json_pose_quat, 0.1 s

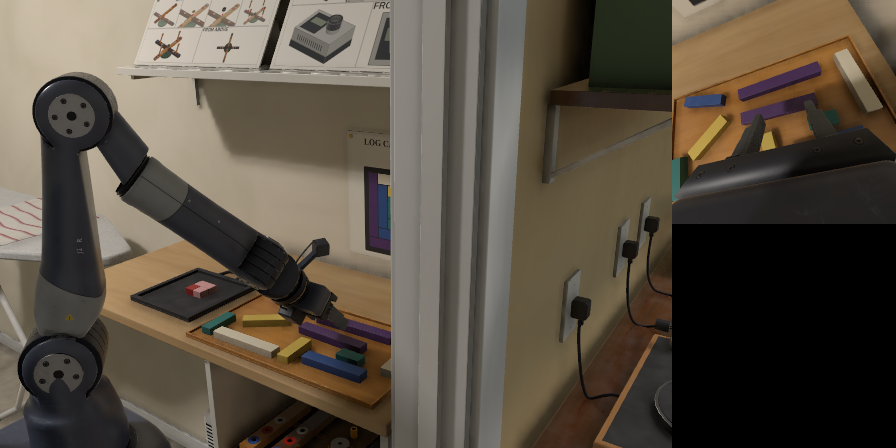R 445 -197 74, 70 -2 -72, -3 -100 -1, 59. Base. Camera -360 -835 591, 76 57 -31, 60 -80 -3
{"arm": {"position": [0.445, -0.197, 0.074], "rotation": [0.003, 0.927, -0.014, 0.375], "gripper": 0.059}, "base": [0.000, 0.000, 0.000]}

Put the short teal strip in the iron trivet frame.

{"arm": {"position": [0.439, -0.240, 0.065], "rotation": [0.004, 0.929, -0.018, 0.369]}}
